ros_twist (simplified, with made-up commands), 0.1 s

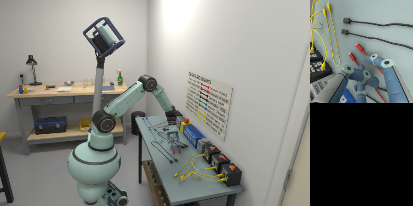R 469 24 43, -4 -59 -81, 7 80 -59, 26, tips 0 28 102, 15 9 147, -15 8 146. Base. Camera -16 -1162 795, 25 92 -32, 97 -25 3

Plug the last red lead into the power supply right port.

twist: {linear: {x: 0.004, y: 0.004, z: -0.001}, angular: {x: 0.00, y: 0.00, z: 0.00}}
gripper: {position: 0.026}
thumb: {thumb_x: 0.000, thumb_y: 0.000, thumb_z: 0.000}
index: {index_x: 0.000, index_y: 0.000, index_z: 0.000}
middle: {middle_x: 0.000, middle_y: 0.000, middle_z: 0.000}
cmd_vel: {linear: {x: 0.000, y: 0.000}, angular: {z: 0.00}}
